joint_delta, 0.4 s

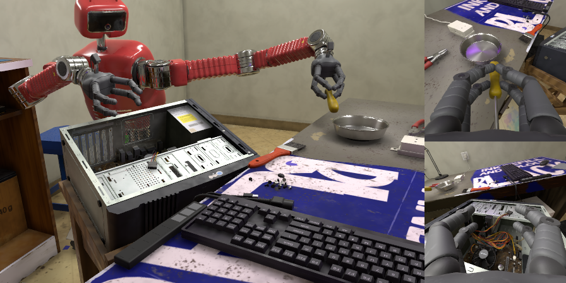R joints 108 -18 -66 67 67 -39 103, 584 411 867, 22 93 -31, 96 -27 -13, 70, tips 18 -43 146, 18 43 147, -18 43 147, -18 -43 147. L joints 110 132 -69 63 -53 68 -140, 182 896 848, 79 29 -55, 35 -94 0, 0, tips 18 6 146, 18 -7 146, -18 -15 146, -18 15 146. Torso joints 99. Camera 1417 1043 1104, -86 -39 -33, -41 91 -2

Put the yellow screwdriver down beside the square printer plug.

R500500500500500500500501t500499501i500500500m500500500r500500500 L409507550611468397665500t500498499i500503499m500505498r500495499
